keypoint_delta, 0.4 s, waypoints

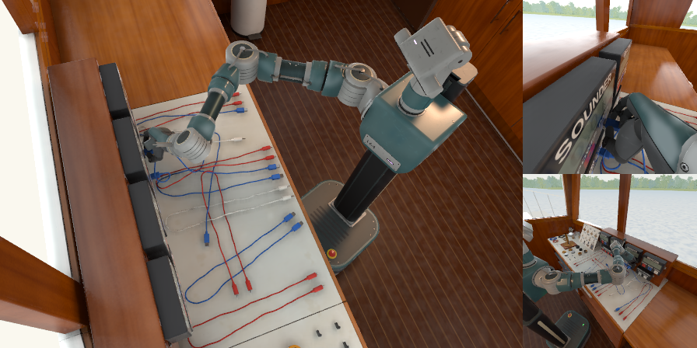R -255 988 563, -51 84 -18, -38 -3 93, 2, tips 17 37 106, 18 63 109, 7 45 62, -10 43 56, -22 42 51. Base. Camera 1985, 7 89 46, 100 -8 0

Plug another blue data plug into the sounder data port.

R505499507511506498509506506t499497500i499505500m500500501r500500500l500500500 B500500500
